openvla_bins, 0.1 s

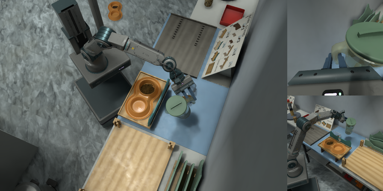R 255 20 1289, 56 80 21, -83 53 19, 18. Base. Camera 1502, -4 -39 -92

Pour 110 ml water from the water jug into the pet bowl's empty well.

122 128 128 131 136 136 0 128 128 128
